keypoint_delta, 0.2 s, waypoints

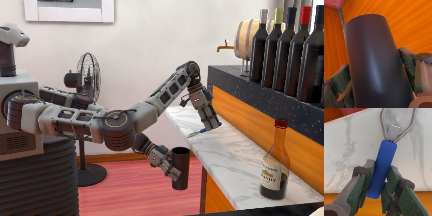R 210 390 1202, 45 88 -17, 36 0 93, 22. L 92 620 1238, 81 43 -40, 44 0 90, 74. Camera 1290, 1 26 96, 100 -2 0

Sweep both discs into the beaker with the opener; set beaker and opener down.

R510500481495507526481506484 L478489502497499492505499509
